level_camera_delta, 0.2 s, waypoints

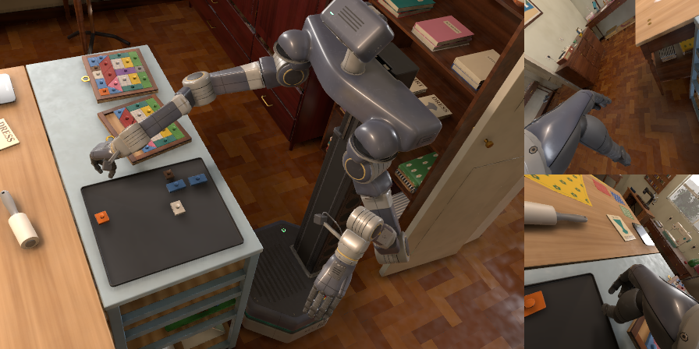R -331 1219 993, 0 100 1, -92 0 39, 10, tips 15 29 125, 15 66 126, 6 43 74, -10 40 66, -22 39 60. L 308 1126 574, 0 100 0, 54 0 84, 96, tips 15 12 123, 21 -106 124, 4 -106 125, -13 -107 122, -28 -104 102. Base. Camera 1296, 11 75 65, 99 -14 0

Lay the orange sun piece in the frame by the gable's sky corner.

R503501448499482500500t500500500i500499500m500500500r500500500l500500500 L500500500 B500500500
